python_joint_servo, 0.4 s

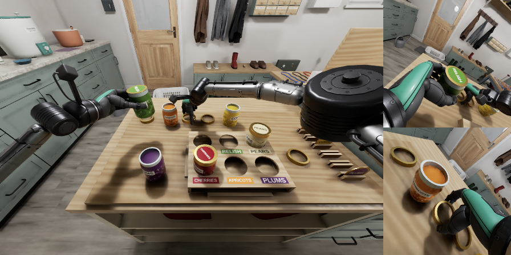R joints 110 9 -116 59 87 -40 37, 697 16 44, 2 -1 -100, 93 37 1, 66, tips 15 5 125, 24 86 126, 6 86 125, -10 40 61, -21 40 55. L joints 27 57 -11 124 45 -43 96, 582 185 202, 44 -82 -37, -88 -47 0, 65, tips 15 -7 125, 21 -87 125, 4 -88 126, -13 -85 121, -27 -84 109. Torso joints 183. Base. Head 0 30. Camera 180 1 434, 75 0 -67, 0 -100 0
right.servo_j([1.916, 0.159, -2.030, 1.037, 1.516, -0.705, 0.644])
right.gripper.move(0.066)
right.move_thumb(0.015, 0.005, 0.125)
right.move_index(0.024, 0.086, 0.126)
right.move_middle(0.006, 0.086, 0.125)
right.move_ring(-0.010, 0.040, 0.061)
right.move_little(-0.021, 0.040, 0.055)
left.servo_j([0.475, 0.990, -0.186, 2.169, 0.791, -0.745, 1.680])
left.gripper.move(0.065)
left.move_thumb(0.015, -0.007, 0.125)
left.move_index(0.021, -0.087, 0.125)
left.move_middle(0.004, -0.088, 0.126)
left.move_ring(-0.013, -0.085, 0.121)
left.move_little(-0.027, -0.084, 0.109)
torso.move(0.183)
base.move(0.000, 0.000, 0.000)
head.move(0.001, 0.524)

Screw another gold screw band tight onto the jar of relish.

right.servo_j([1.963, 0.249, -1.813, 1.029, 1.777, -0.860, 0.041])
right.gripper.move(0.051)
right.move_thumb(0.015, 0.018, 0.125)
right.move_index(0.023, 0.080, 0.126)
right.move_middle(0.006, 0.077, 0.124)
right.move_ring(-0.010, 0.041, 0.058)
right.move_little(-0.021, 0.041, 0.052)
left.servo_j([0.593, 0.890, -0.339, 2.212, 0.808, -0.791, 1.619])
left.gripper.move(0.051)
left.move_thumb(0.019, -0.040, 0.120)
left.move_index(0.021, -0.069, 0.124)
left.move_middle(0.004, -0.078, 0.125)
left.move_ring(-0.013, -0.081, 0.121)
